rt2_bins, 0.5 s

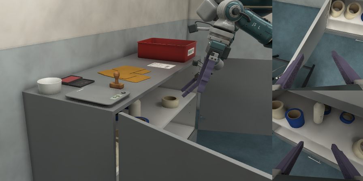R 114 -264 187, 64 -27 -72, -39 -92 0, 80. L 362 304 416, 29 -7 -96, -45 -89 -8, 80. Camera 788 1005 659, -29 -91 -31, -95 30 1

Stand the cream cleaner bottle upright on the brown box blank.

0 128 128 92 128 128 128 0 128 128 92 128 128 128 0
